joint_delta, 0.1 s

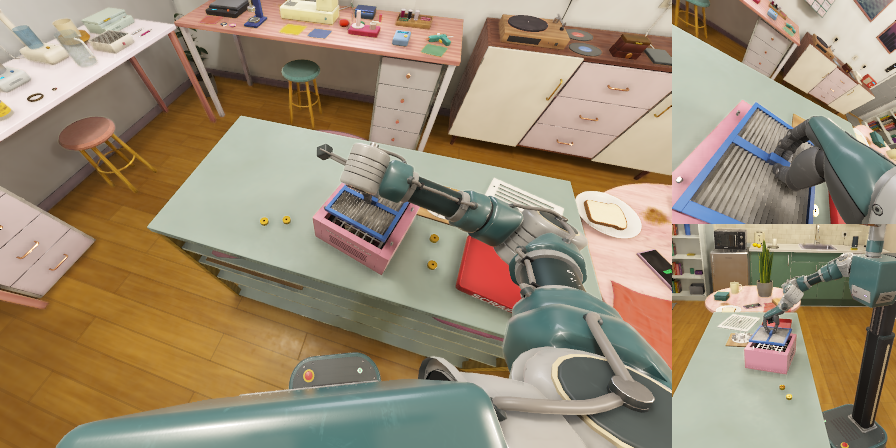R joints 52 39 -63 118 26 -110 96, 509 -136 167, 1 1 -100, 77 -63 0, 9, tips 15 34 124, 24 57 126, 7 58 125, -10 42 57, -22 41 52. Torso joints 760. Base. Head -5 58. Camera 122 -9 667, 53 -4 -85, -9 -100 0

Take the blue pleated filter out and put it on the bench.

R518504514488516502474491t501510497i499495498m499496498r499500500l501500500 B500500500 E501499
